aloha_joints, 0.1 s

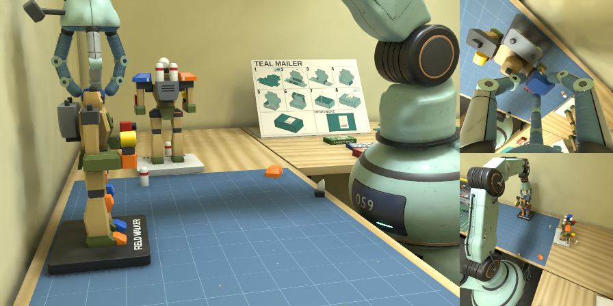R joints 9 32 64 1 74 87, 577 -97 1030, 0 -1 -100, -11 -99 1, 41, tips 0 -27 146, 26 14 146, -26 14 146. Torso joints 236. Base. Camera 719 646 1099, -45 -86 -23, -89 46 0
[0.162, 0.550, 1.125, 0.014, 1.297, 1.521, 0.29, 0.000, -0.027, 0.146, 0.026, 0.014, 0.146, -0.026, 0.014, 0.146, 0.236, 0.000, 0.000, 0.000]

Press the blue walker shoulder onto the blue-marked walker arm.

[0.162, 0.550, 1.123, 0.014, 1.299, 1.521, 0.31, 0.000, -0.029, 0.147, 0.026, 0.015, 0.147, -0.026, 0.015, 0.147, 0.236, 0.000, 0.000, 0.000]
